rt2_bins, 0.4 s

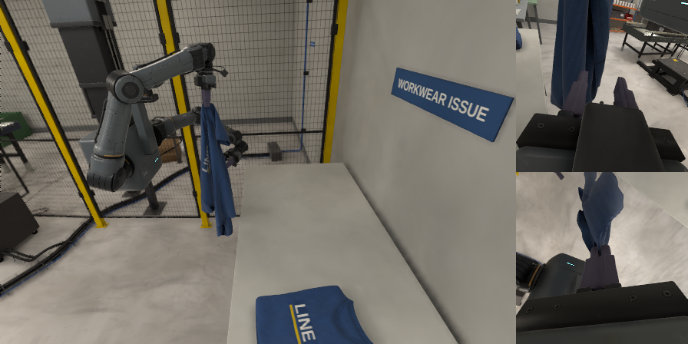R 382 69 1442, -10 -9 -99, 65 -76 0, 3. L 396 212 1058, -43 -90 -9, -90 44 1, 40. Base. Camera 644 -1037 1713, -4 87 -49, 100 2 -5

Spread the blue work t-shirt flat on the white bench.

0 128 128 128 128 128 128 255 113 95 126 128 128 127 151 128 128 128
